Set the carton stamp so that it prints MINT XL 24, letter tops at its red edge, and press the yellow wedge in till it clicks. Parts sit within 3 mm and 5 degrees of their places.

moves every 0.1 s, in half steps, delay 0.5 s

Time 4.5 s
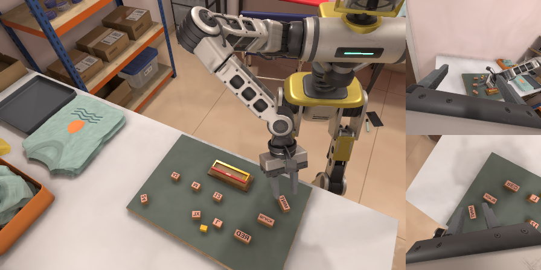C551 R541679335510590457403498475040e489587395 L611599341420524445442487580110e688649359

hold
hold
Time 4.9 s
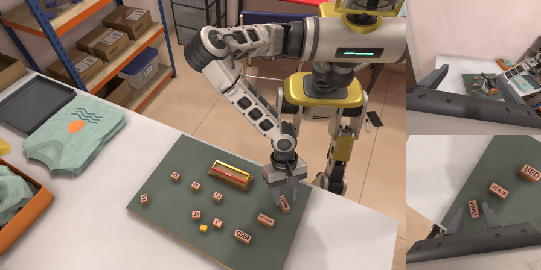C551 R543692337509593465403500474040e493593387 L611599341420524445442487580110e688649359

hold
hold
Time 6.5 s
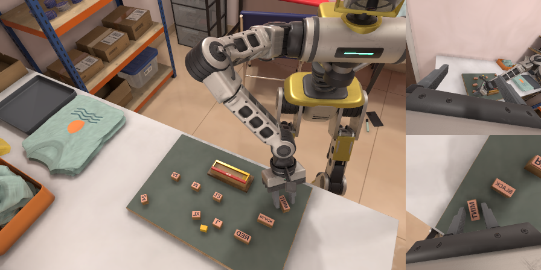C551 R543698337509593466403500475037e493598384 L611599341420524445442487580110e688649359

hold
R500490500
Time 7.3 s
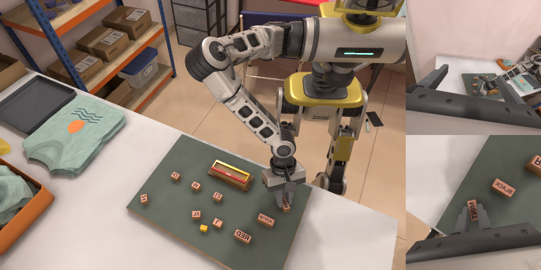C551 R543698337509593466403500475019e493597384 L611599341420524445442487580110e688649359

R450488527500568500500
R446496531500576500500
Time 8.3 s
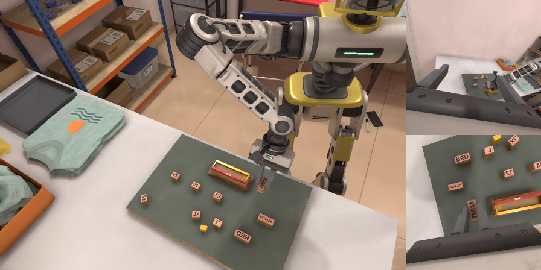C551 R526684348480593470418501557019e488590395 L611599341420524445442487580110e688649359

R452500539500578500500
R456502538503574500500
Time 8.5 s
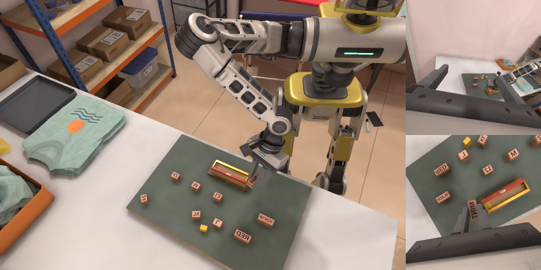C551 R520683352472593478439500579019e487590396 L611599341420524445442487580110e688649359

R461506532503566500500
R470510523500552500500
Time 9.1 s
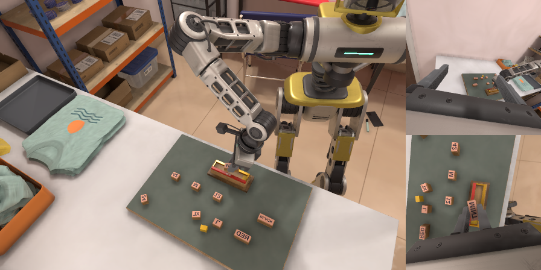C551 R504684364466594508523500597019e481592403 L611599341420524445442487580110e688649359

hold
hold
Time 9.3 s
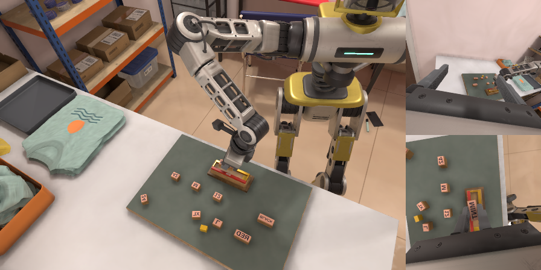C551 R500685367468594515542499591019e480594405 L611599341420524445442487580110e688649359

hold
hold
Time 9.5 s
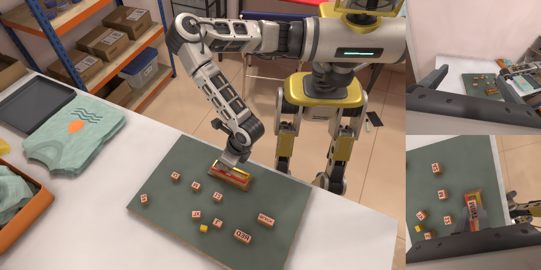C551 R499686368469594518549500587019e479594406 L611599341420524445442487580110e688649359

hold
hold
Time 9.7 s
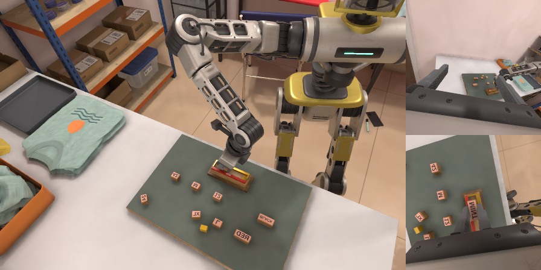C551 R499687368469594518550500587019e479595405 L611599341420524445442487580110e688649359

R497504502
R494506505
R492508506
R494510505
R495514504
R497514502
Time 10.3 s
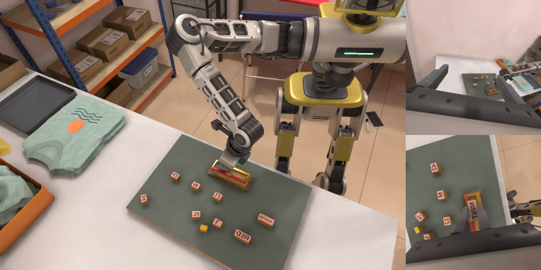C551 R499687368469594518550500587019e479595405 L611599341420524445442487580110e688649359

R497510502
R497506502
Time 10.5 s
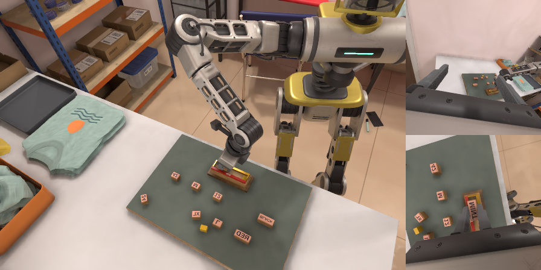C551 R498688368469594518550500587019e479595406 L611599341420524445442487580110e688649359

hold
hold
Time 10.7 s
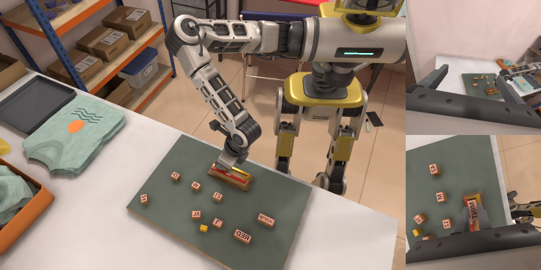C551 R497689369469594518550500587019e479596406 L611599341420524445442487580110e688649359

R500502500500500500512
hold
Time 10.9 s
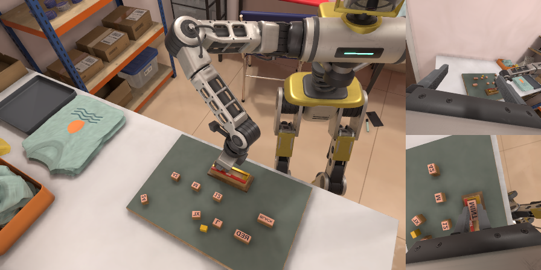C551 R497690369469594518550500587019e479596406 L611599341420524445442487580110e688649359

hold
hold
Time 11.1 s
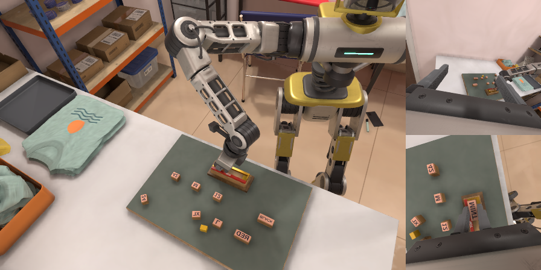C551 R497691369469594518550500587019e478596406 L611599341420524445442487580110e688649359

hold
R500492500
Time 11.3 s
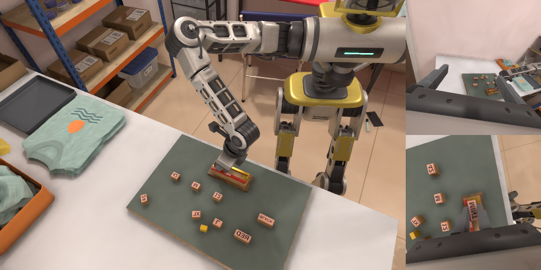C551 R497691369469594518550500587019e478596406 L611599341420524445442487580110e688649359

R502482499e498498507
R502470493501498502500e497492510
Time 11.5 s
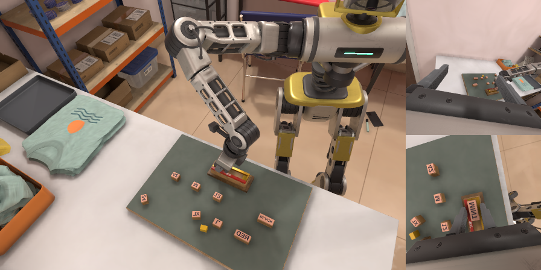C551 R497691369469593518550500587031e478596406 L611599341420524445442487580110e688649359

R499462486501496502500
R487466470502490503500
R476476451503482508504
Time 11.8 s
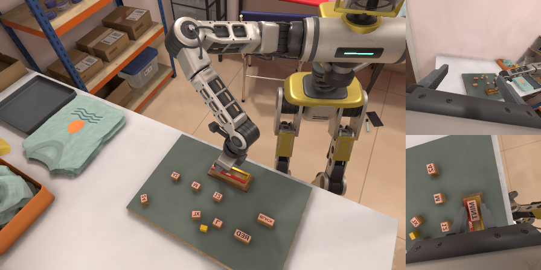C551 R497691369469594518550500587031e478596406 L611599341420524445442487580110e688649359

R461496432506474511500
R450512417505470514500
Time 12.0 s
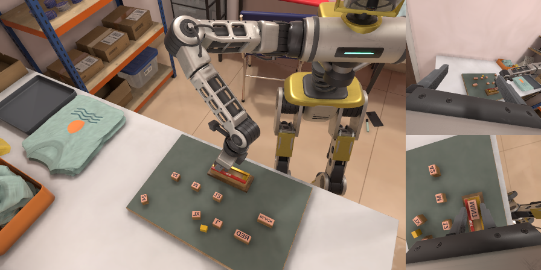C551 R497688369469593518550500587031e478596407 L611599341420524445442487580110e688649359

R446518411504466515500
R446520408504464515503
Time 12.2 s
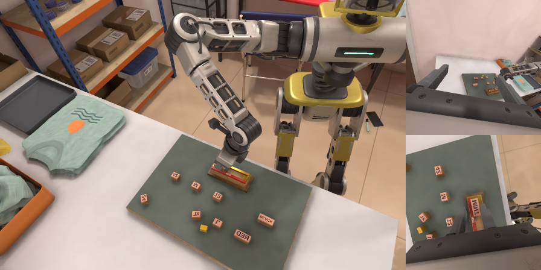C551 R497684367468593517548500588031e478595407 L611599341420524445442487580110e688649359

R448524414502466513500
R455528424500472513500e519534458
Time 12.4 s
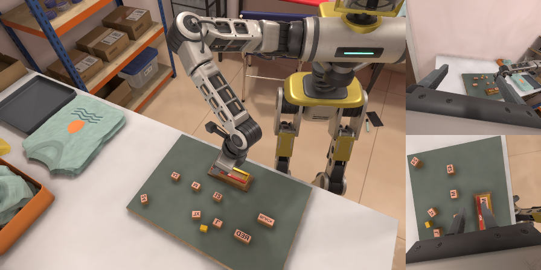C551 R493682361464592516541500591035e480593405 L611599341420524445442487580110e688649359

R466528445499480508500e513530470
R479526466499486506500e515516476
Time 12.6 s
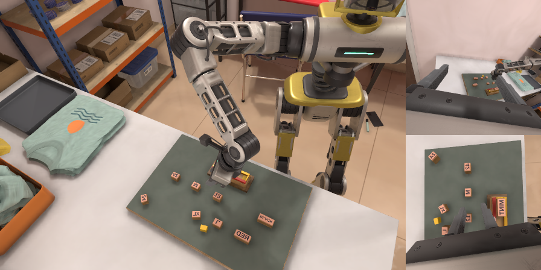C551 R488684352457589514530500596035e484593398 L611599341420524445442487580110e688649359

R490518483498492504500e514506482
R498514494e512498489
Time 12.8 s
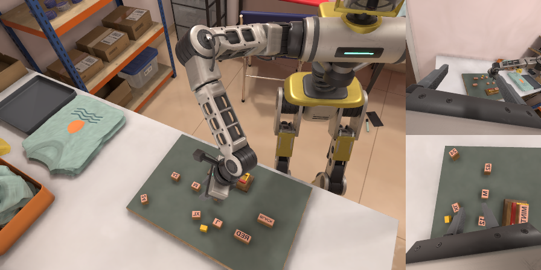C551 R482686342451587509517499599038e487595392 L611599341420524445442487580110e688649359

hold
hold
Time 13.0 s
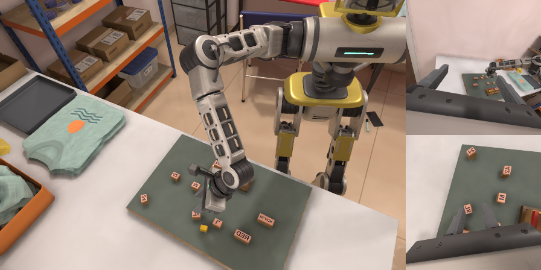C551 R477689334447585505508499600038e489598388 L611599341420524445442487580110e688649359

R498500501
hold
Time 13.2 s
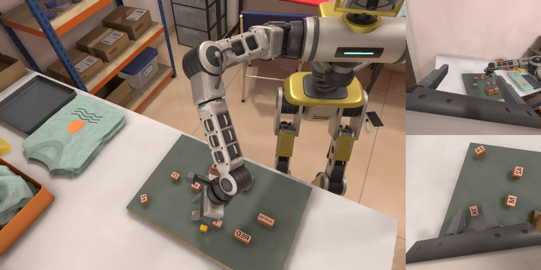C551 R476692331445584502503499600038e491600385 L611599341420524445442487580110e688649359

hold
hold
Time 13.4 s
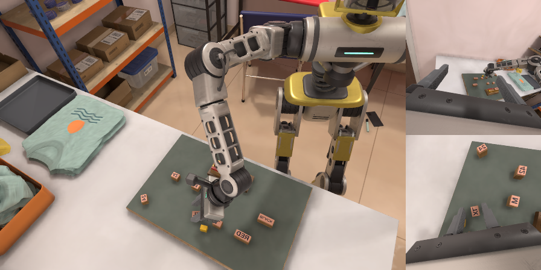C551 R476693331445584501503500600038e492600383 L611599341420524445442487580110e688649359

R500510500e511496492
R501518502e520496483
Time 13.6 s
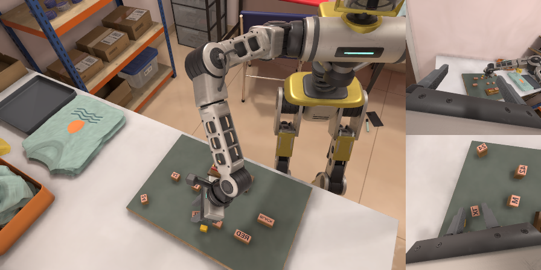C551 R476693331445584501503500600038e492600383 L611599341420524445442487580110e688649359

R501514502e516498485
R501508502e506498495
Re502500499
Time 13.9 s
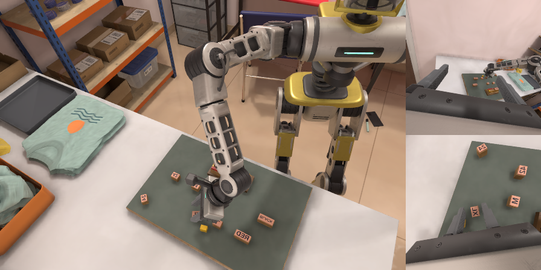C551 R475693331445584501503500600038e492600383 L611599341420524445442487580110e688649359

R500502500502500499500
hold
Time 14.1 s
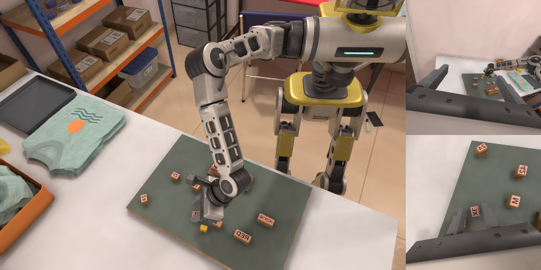C551 R475694331445584501503500600038e493600383 L611599341420524445442487580110e688649359

hold
hold
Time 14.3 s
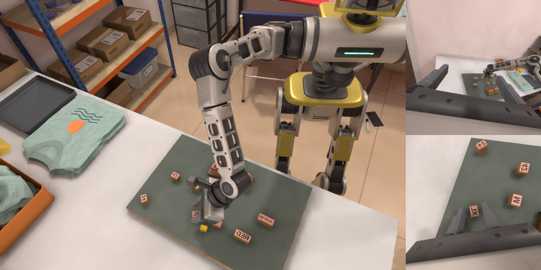C551 R476696331445584501503500600038e495599381 L611599341420524445442487580110e688649359

hold
R500500500500500500462
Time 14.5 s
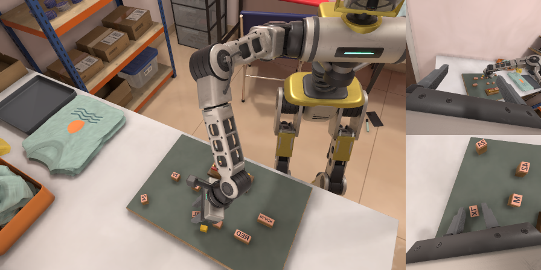C551 R476696331445584501503500600038e495599381 L611599341420524445442487580110e688649359

hold
hold
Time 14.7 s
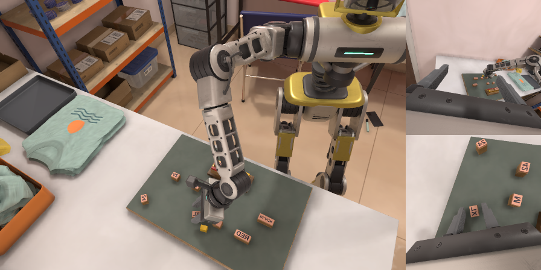C551 R475696331445584502503500600038e495600381 L611599341420524445442487580110e688649359

hold
hold
hold
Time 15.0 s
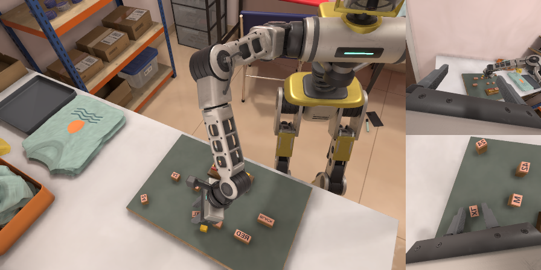C551 R476696331446584502503500600038e495600381 L611599341420524445442487580110e688649359

R500490500
R501476502e486490518
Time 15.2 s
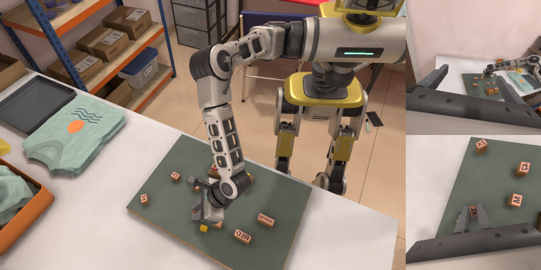C551 R476696331445584502503500600018e495599381 L611599341420524445442487580110e688649359

R502458503500496500500e479484528
R502446503500488500500e480472533
R508446507500472500500
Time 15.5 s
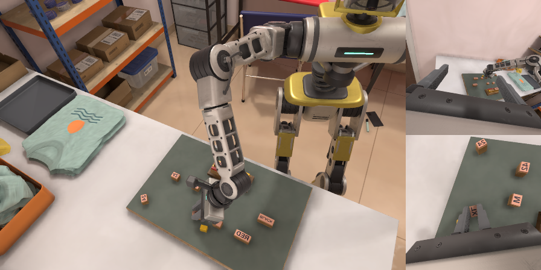C551 R476696331445584502503499600018e495600381 L611599341420524445442487580110e688649359

R515456514500456500500
R521476522500436500500
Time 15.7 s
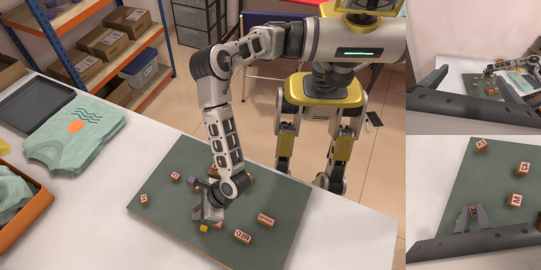C551 R476695331446584502503500600018e495599381 L611599341420524445442487580110e688649359

R526490525500422500500
R532498529500416500500
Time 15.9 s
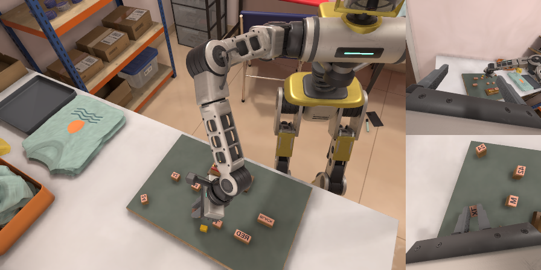C551 R476691332446584501502500600018e493598384 L611599341420524445442487580110e688649359

R534500529500414500500
R537500530500414500500
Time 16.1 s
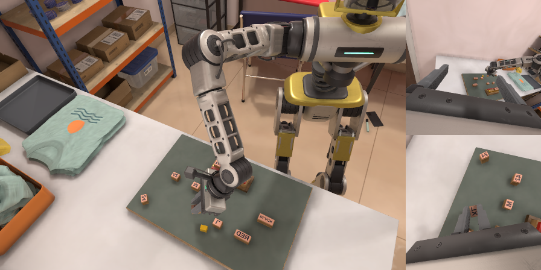C551 R476685332446584496492500600018e491593388 L611599341420524445442487580110e688649359

R540500530500412500500e471506592
R541500534502412499500e491486574
